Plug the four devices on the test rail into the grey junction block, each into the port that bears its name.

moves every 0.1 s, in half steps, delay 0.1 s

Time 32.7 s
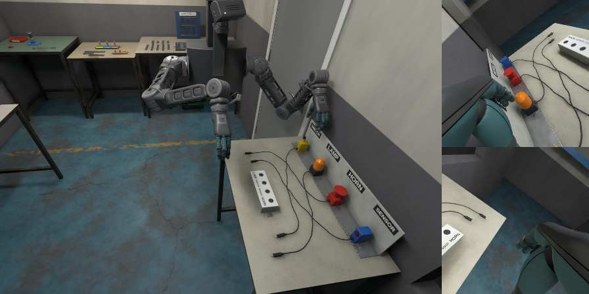C541 R508641419500600499514499401096t515488623i521606624m504606625r487607622e429628483 L622655487500600501486499599096t515512623i521394624m504394625r487393622e610681558

hold
Lm500502500
Li498500500m500519499r500511501
Li496500500m500544485r500542494
Li495500500m501555462r502563467
Lm502540457r503550448
Li498500500m502517470r502522457
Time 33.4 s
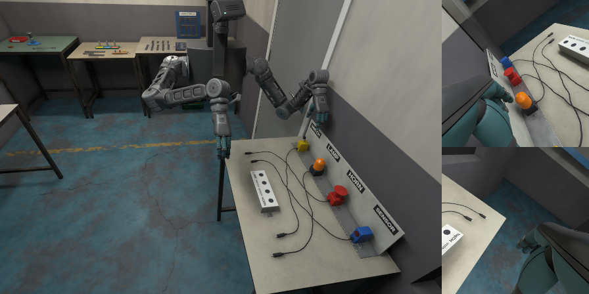C541 R508641419500600499514499401096t515488623i521606624m504606625r487607622e429628483 L623655487500600500486499599073t515512623i516396624m505453591r489457590e610681558

Lr501502478
Lm500501494r500500492
Lm500500495r500500496
B497500495
B489500482
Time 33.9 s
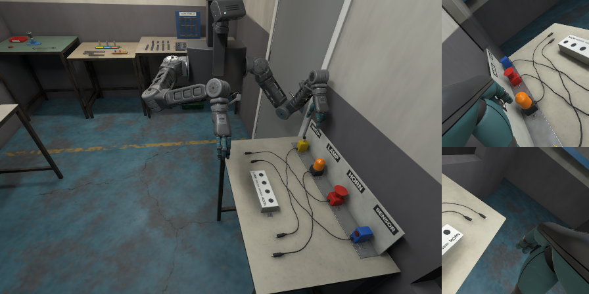C541 R507641419500600499514499401096t515488623i521606624m504606625r487607622e429628484 L622655486500600500486500599071t515512623i515395624m506457575r490460566e610681558

B479500464
B468499447
B461498435
B457496429
B458494429
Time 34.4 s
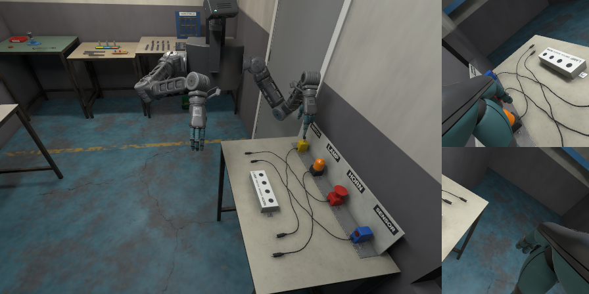C541 R475641435500600499495499400096t515488623i521606624m504606625r487607622e409628513 L600655481500600501504499600071t515512623i515394624m506457574r490460566e601681553

B462493435
B470493447
B480494463
B490496482
hold
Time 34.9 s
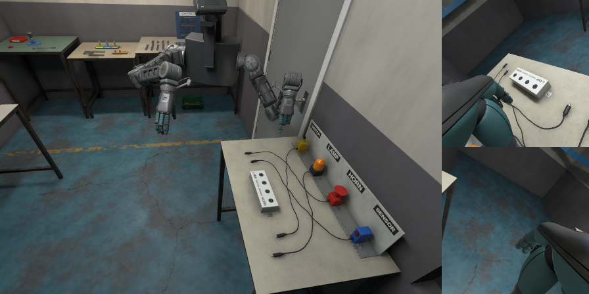C541 R446642455500600499479499402096t515488623i521606624m504606625r487607622e394628542 L577656479500600501521499598071t515512623i515394624m506457574r490460566e590681550

hold
hold
hold
hold
hold
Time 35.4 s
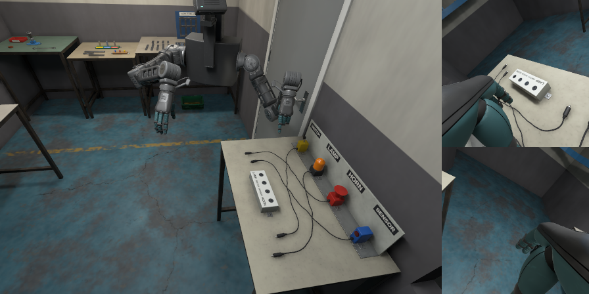C541 R447642454500600499479499402096t515488623i521606624m504606625r487607622e395628541 L578655479500600501521499598071t515512623i515394624m506457574r490460566e591681550

hold
R500498500 L500498500
R500494500e500494500 L500494500e500492500
R500484500e500484500 L500484500e500484500
R500472500e500472500 L500472500e500472500
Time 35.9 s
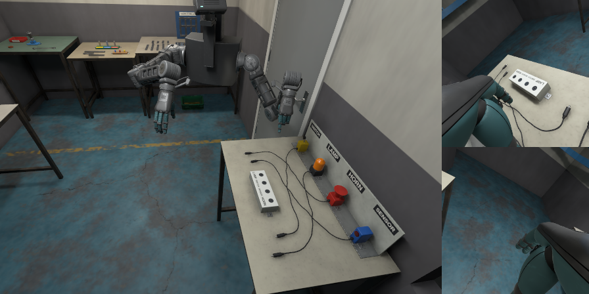C541 R447640454500600499479499402096t515488623i521606624m504606625r487607622e395626541 L578654479500600501521499598071t515512623i515394624m506457574r490460566e591679550

R500464500e500462500 L500464500e500464500
R500454500e500456500 L500454500e501456497
R500446500e502452499 L500446500e502450495
R500444500e502450499 L500444500e502448495
R500450500e500450500 L500450500e502452499
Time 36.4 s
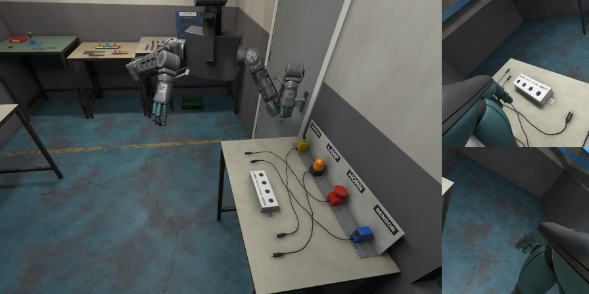C541 R447628454500600499479499402096t515488623i521606624m504606625r487607622e395615541 L578642479500600500521500598071t515512623i515394624m506457574r490460566e591668549

R500458500e500454500 L500458500e500456500
R500458500e500456500 L500458500e500458500
R500458500e500458500 L500458500e498458501
R500454500e500456500 L500456500e500456500
R500458500e500458500 L500458500e500458500
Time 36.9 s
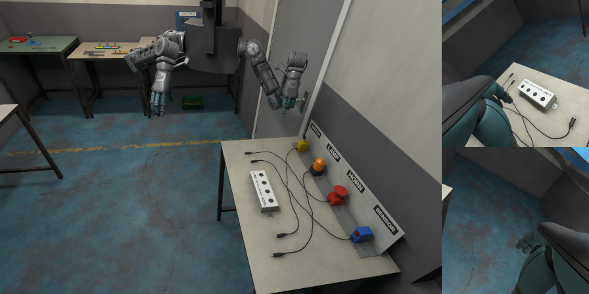C541 R447617454500600499479499402096t515488623i521606624m504606625r487607622e395604541 L578631479500600501521499598071t515512623i515394624m506457574r490460566e591657549

R500458500e500458500 L500458500e500458500
R500456500e500456500 L500456500e500456500
R500456500e500456500 L500456500e500456500
R500458500e500458500 L500458500e501458502
R500462500e500460500 L500460500e499458503
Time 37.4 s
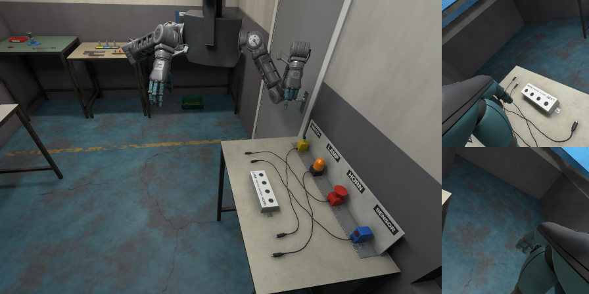C541 R447606454500600499479499402096t515488623i521606624m504606625r487607622e395593541 L578620479500600501521499598071t515512623i515394624m506457574r490460566e591646549

R500454500e500454500 L500454500e500454500
R500454500e500454500 L500454500e500454500
R500454500e500454500 L500456500e500456500
R500458500e500458500 L500458500e498458501
R500456500e500454500 L500456500e500456500
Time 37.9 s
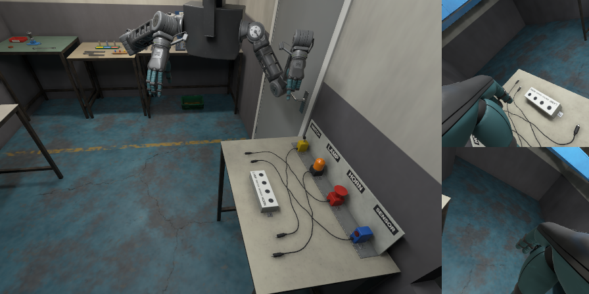C541 R447595454500600499479499402096t515488623i521606624m504606625r487607622e395582541 L578609479500600501521499598071t515512623i515394624m506457574r490460566e591635549

R500454500e500456500 L500454500e500454500
R500454500e500454500 L500454500e500454500
R500454500e500454500 L500454500e500454500
R500456500e500454500 L500456500e500456500
R500460500e500458500 L500460500e499458503
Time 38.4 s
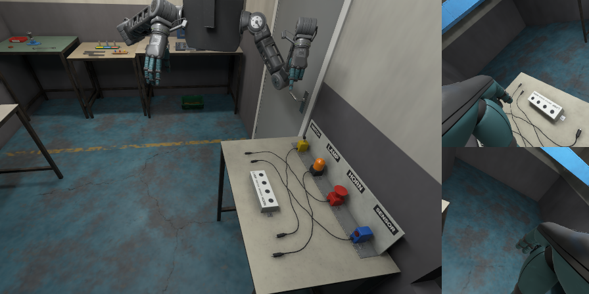C541 R447584454500600499479499402096t515488623i521606624m504606625r487607622e395571541 L578598479500600501521499598071t515512623i515394624m506457574r490460566e591624549

R500468500e498464501 L500468500e497464508
R500480500e498474501 L500480500e497474508
R500490500 L500492500
R500498500 L500498500
hold
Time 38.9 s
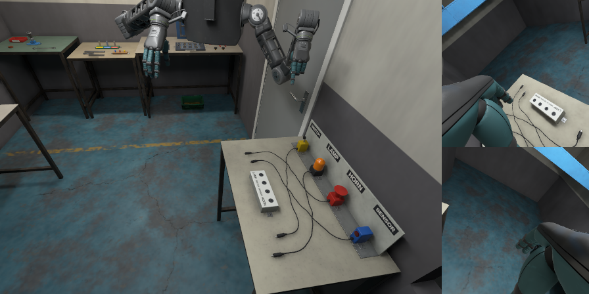C541 R447579454500600499479499402096t515488623i521606624m504606625r487607622e394565541 L578593479500600501521499598071t515512623i515394624m506457574r490460566e590619550

hold
L500498500
hold
Le509496504
Le531488516
Le549478524
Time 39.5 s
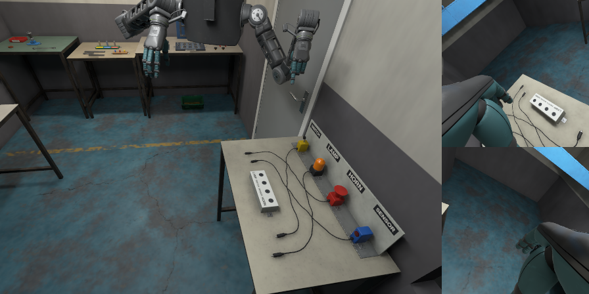C541 R447579454500600499479499402096t515488623i521606624m504606625r487607622e395565541 L578593479500600501521500598071t515512623i515394624m506457574r490460566e593618551

Le556472530
Le556468530
Le543474523
hold
hold
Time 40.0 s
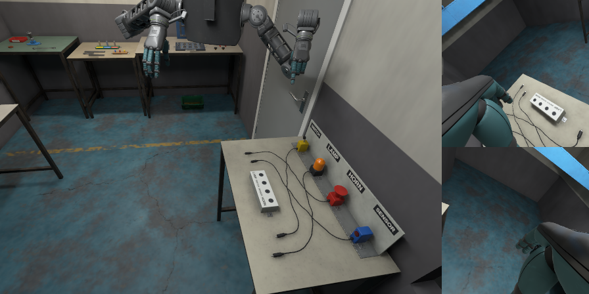C541 R447579454500600499479499402096t515488623i521606624m504606625r487607622e395565541 L578593479500600501520499598071t515512623i515394624m506457574r490460566e604612557

hold
L500498500
hold
L498502501t500496501i500504501
L491526500501498502500t500488501i500511501e511502526
L480556501500496504500t500488501i500513501e510514545
L472588503500494509500t500489499i500513495e492536558
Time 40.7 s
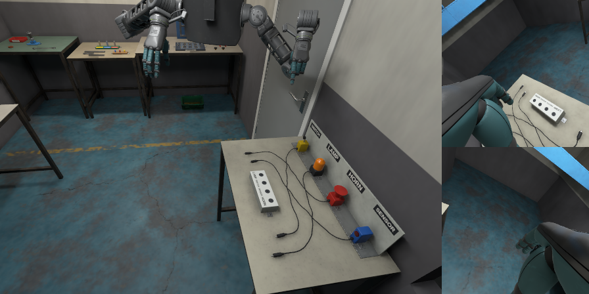C541 R447579454500600499479499402096t515488623i521606624m504606625r487607622e395565541 L577596479499600501520499598059t515504624i515403625m506457574r490460566e605612561

L466606504499492512500t500490493i500513487
L463614503500490513500t500488486i500513483
L463616503499490512500t501489484i501510488
L465618502499490512500t501489489i501510495
L466618504499490512500t501488494i501510499
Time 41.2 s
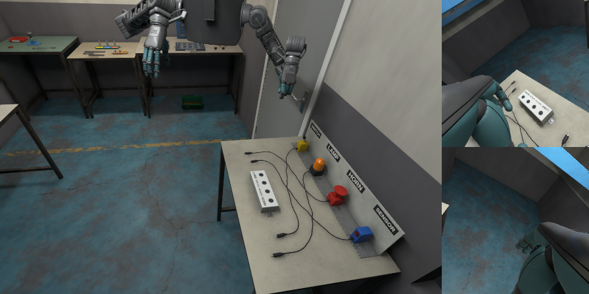C541 R447579454500600499479499402096t515488623i521606624m504606625r487607622e395565541 L568623480489599500512501599030t516486610i516424608m506457574r490460566e596625577

L469618505502490512500t501490498i501505500
L471618504502490512500t500497499i500504500
L474618502499490512500i500502500
L474618502499490512500t500501500
L477620503499490512500t500497500
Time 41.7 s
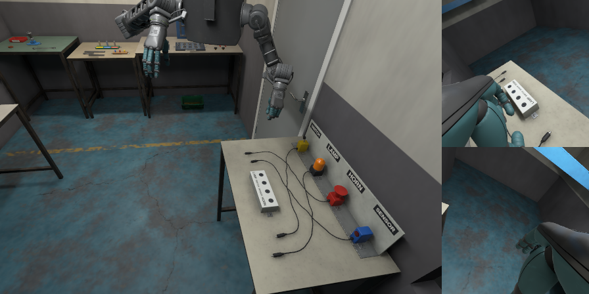C541 R447579454500600499479499402096t515488623i521606624m504606625r487607622e395565541 L560652481479598500503501600017t517477606i517433608m506457574r490460566e586633591

L479620502500488513500t500497500
L481620503500488513500i500504499m500500499r500500499
L483620502499490512500t500498500i500501500m500499500r500499500
L488620502499490512500t500497499i500503499m500500499r500500499
L492618502499490512500t501499500i500498500m500500501r500500501
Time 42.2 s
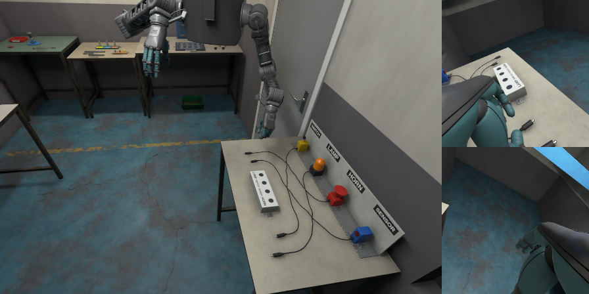C541 R447579454500600499479499402096t515488623i521606624m504606625r487607622e395565541 L554682481468595498495500600012t517473606i517435607m506456574r490460566e576636597

L496602500500492509500
L498580501500494504500
L500544500499496503500
L500518500
hold
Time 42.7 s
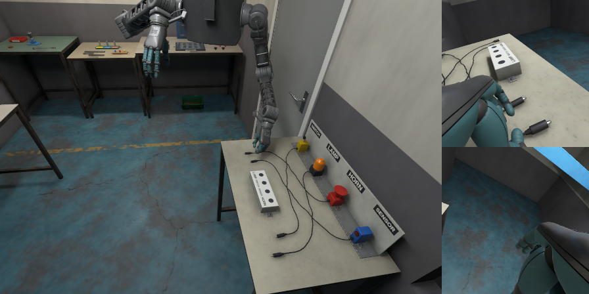C541 R447579454500600499479499402096t515488623i521606624m504606625r487607622e395565541 L553702482463593496489500599012t518472606i518433607m506457574r490460567e573638595

hold
hold
L489508501500498500500
L476516501e487504500
L467522501500496500500e493502499
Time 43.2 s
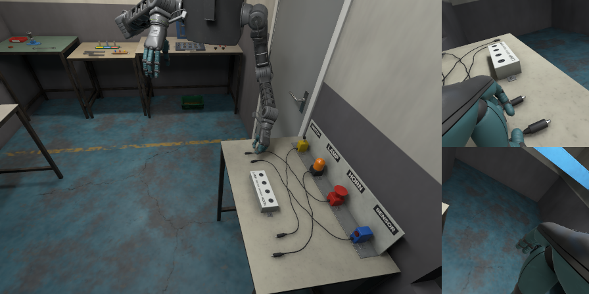C541 R447579454500600499479499402096t515488623i521606624m504606625r487607622e395565541 L551704482463593496488500599012t518472606i518433607m506457574r490460567e571638595

L469522500500496500500e501500497
L479524502500496500500e503500496
L483526502500496500500e502500495
hold
L497506499
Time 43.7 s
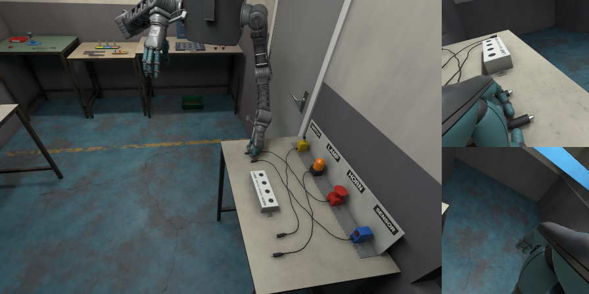C541 R447579454500600499479499402096t515488623i521606624m504606625r487607622e395565541 L545709482463593494485500599012t518472606i518433607m506457574r490460567e571638594

hold
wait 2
L500502500
L501504502
L499506503
L501508502
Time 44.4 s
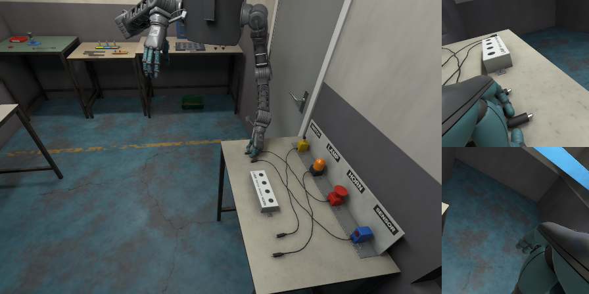C541 R447579454500600499479499402096t515488623i521606624m504606625r487607622e395565541 L545710482463593494485500599012t518472606i518433607m506457574r490460567e571638594

L500510500
L500500500t499501501
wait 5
L500500500
hold
L500498500
hold
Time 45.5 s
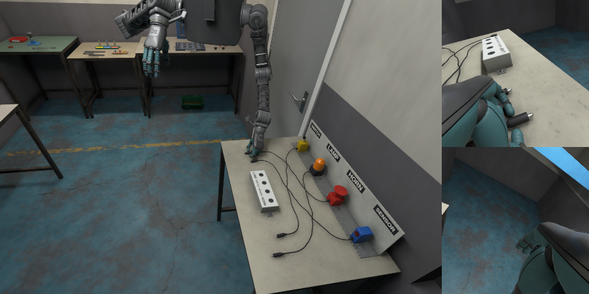C541 R447579454500600499479499402096t515488623i521606624m504606625r487607622e395565541 L545710482463593494485500599013t517473607i518433607m506457574r490460567e571638594

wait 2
Lt500495500i500504501
hold
Li500505500
Li501506500
Li501506500
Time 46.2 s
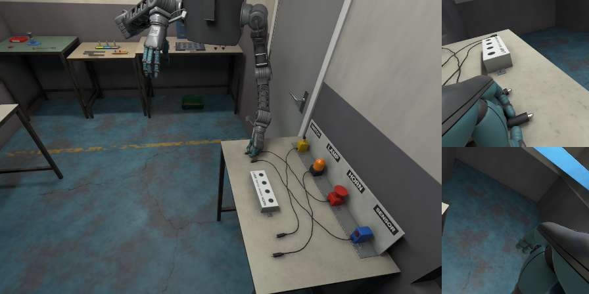C541 R447579454500600499479499402096t515488623i521606624m504606625r487607622e395565541 L545710482463593494485500599005t517468607i518439608m506457574r490460567e571638594

Lt500502500i500505500
Li500501499
Lt502490495i502509494m500500498r500500498
Lt503479489i504518487m500500497r500500497
Lt504473483i506523482m500500497r500500497
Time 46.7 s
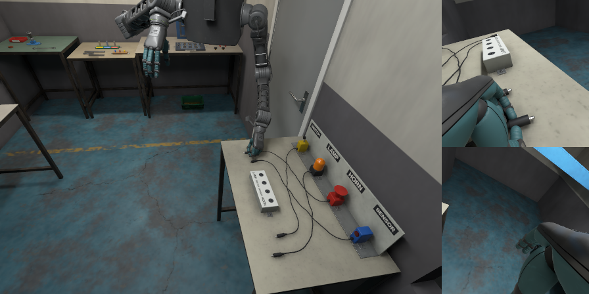C541 R447579454500600499479499402096t515488623i521606624m504606625r487607622e395565541 L545710482463593494485500599001t518466605i519444607m506457573r490460565e571638594

L500488500501500497500t503475484i505523483m500500497r500500497
L502466499501502493500m500500497r500500497
L502450499498504483500i506524482m500500497r500500497
L502448499499506471500i506524481m500500497r500500497e503498510
L500452496499506462500e505498502
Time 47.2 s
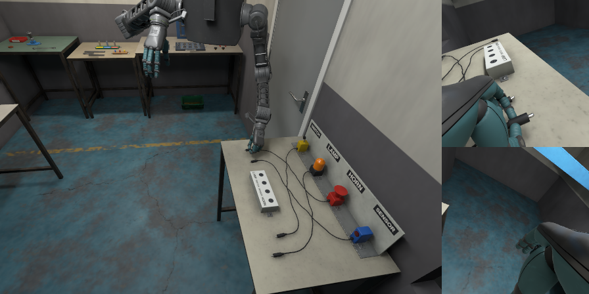C541 R447579454500600499479499402096t515488623i521606624m504606625r487607622e395565541 L546702482473596495487502599000t518465606i518443608m506456568r490460560e571638596

L502454490498508458500m500500497r500499497
L501456488498508458500
L501460488499508460500m500500497r500499498
L501462484499508460500
L503462480498508458500m500499498r500499499
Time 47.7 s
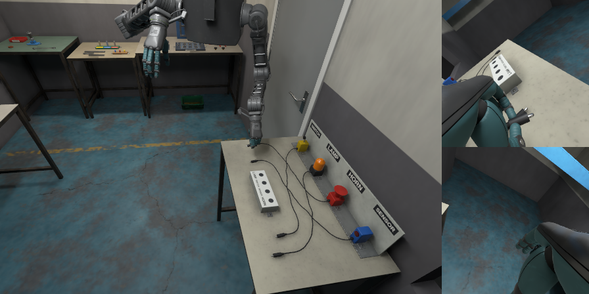C541 R447579454500600499479499402096t515488623i521606624m504606625r487607622e395565541 L548691479508599494495507600000t518465606i518443608m507456564r490458557e569639594

L500464478498508458500
L500468475498508458500
L501470472498506458500
L501472468498506458500
L500478466499508460500
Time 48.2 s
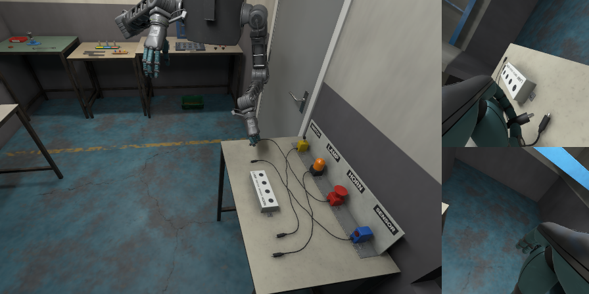C541 R447579454500600499479499402096t515488623i521606624m504606625r487607622e395565541 L550683472543590490504509600000t518465606i518443608m506455563r490458556e566639585

L501480463499508460500
L503484462498508458500
L500486462498508458500
L500490462498508458500
L502490461498508458500
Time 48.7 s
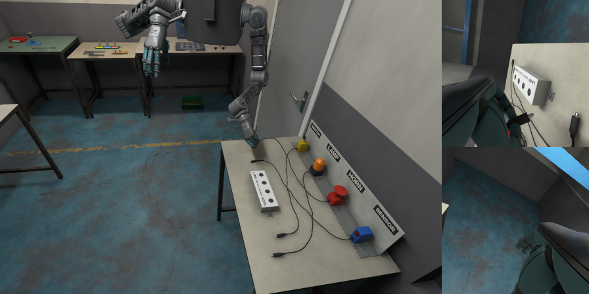C541 R447579454500600499479499402096t515488623i521606624m504606625r487607622e395565541 L551678463571569485514506599000t518465606i518443608m506455563r490458556e563638574

L501494459499508460500
L501496459499508460500
L499498455498508461500
L501500450499508462500
L502500456499506471500
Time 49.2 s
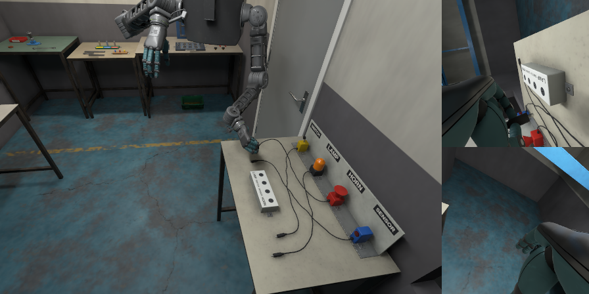C541 R447579454500600499479499402096t515488623i521606624m504606625r487607622e395565541 L552676451589540479522501597000t518465606i518443608m506455563r490458556e559635562

L500498475499502485500
hold
hold
hold
Li506525480r500499499
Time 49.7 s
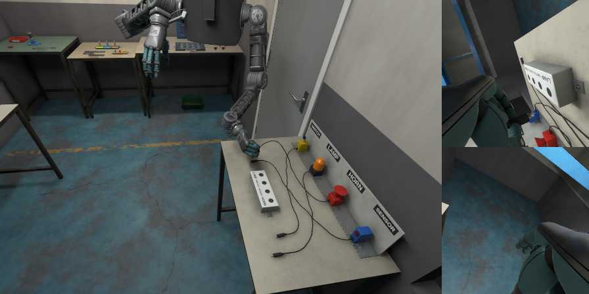C541 R447579454500600499479499402096t515488623i521606624m504606625r487607622e395565541 L552675448591534478523500597000t518465606i518443608m506455563r490458556e558634558

B502501500
B510504500
L502500499 B523508500
B537514500
B549518499
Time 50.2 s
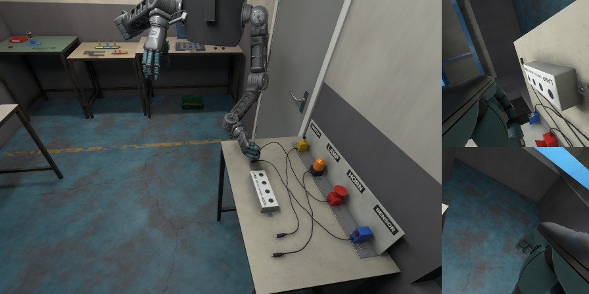C541 R448579446500600499479499402096t515488623i521606624m504606625r487607622e396565533 L553675441591534478523500597000t518465606i519443608m506455563r490457555e559634550

B557521499
B561523499
L499500498502500499500 B561523500
B557521500
B549518500
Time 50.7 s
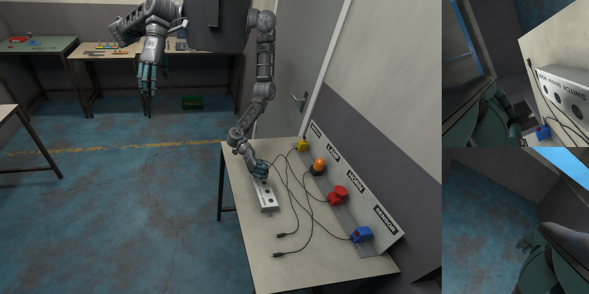C541 R452579415500600499479499402096t515488623i521606624m504606625r487607622e400565503 L558675409591534478524500597000t518465606i519443608m506455563r490457555e564634519

B538514499
L502502504500500500500 B525509499
Lt502477485i506525479 B511504500
hold
hold
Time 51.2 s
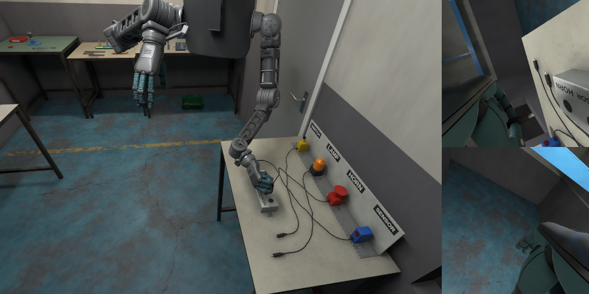C541 R454579403500600499479499402096t515488623i521606624m504606625r487607622e402565490 L559675396591534478524500597000t518464606i519443608m506455563r490457555e565634507

hold
hold
hold
hold
hold
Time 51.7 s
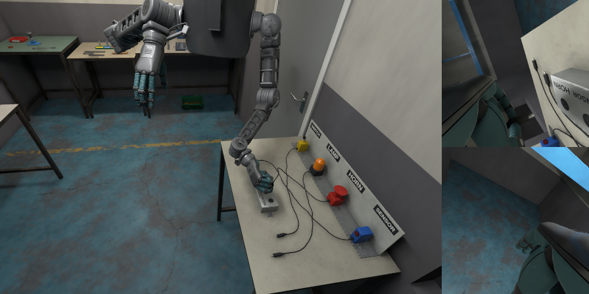C541 R454579403500600499479499402096t515488623i521606624m504606625r487607622e402565491 L559675397591534478524500597000t517464606i519443608m506455563r490457555e565634507

L504524498e509494486
L509548495e507490478
L519556493e501490477
L519546493
L513528495
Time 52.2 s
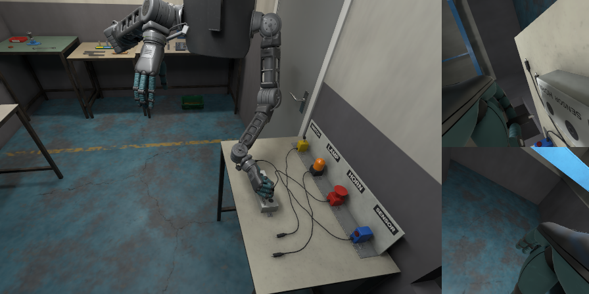C541 R454579403500600499479499402096t515488623i521606624m504606625r487607622e402565491 L562685396591534478524500597000t517464606i519443608m506455563r490457555e566632503

hold
hold
hold
hold
L497512499495498496500
L496520497494500492500
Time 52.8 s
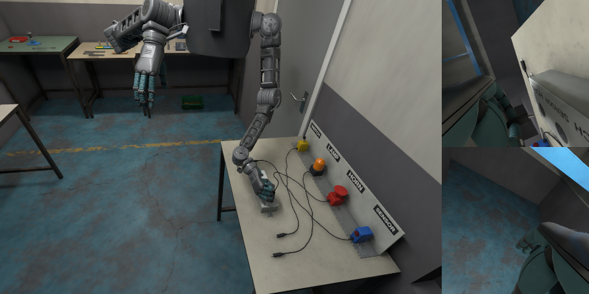C541 R454579403500600499479499402096t515488623i521606624m504606625r487607622e402565491 L563687395592533478523501597000t517464606i519443608m506455563r490457555e565632502

L495520498494500492500
L499512498
L500510500
L500510500
L502512504
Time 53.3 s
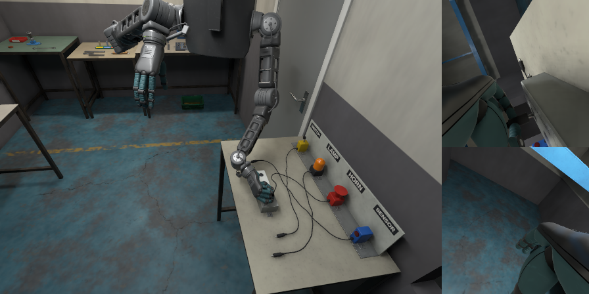C541 R454579403500600499479499402096t515488623i521606624m504606625r487607622e402565491 L562690395593529477523503597000t517464606i519443608m506455563r490457555e561631500

L501512506
L502510508
hold
hold
hold
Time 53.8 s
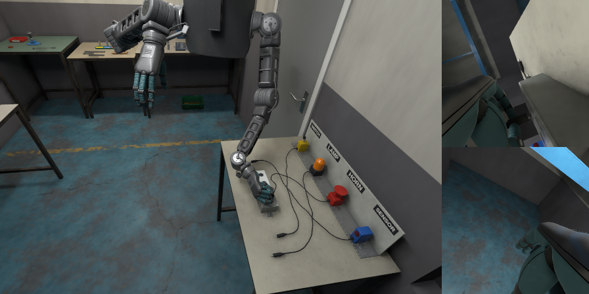C541 R454579403500600499479499402096t515488623i521606624m504606625r487607622e402565491 L562690395593529477524503597000t517464606i518443608m506455563r490457555e561631500

L503514510
L505520513
L506526515
L507528519t504478487
L507530521
L508528520
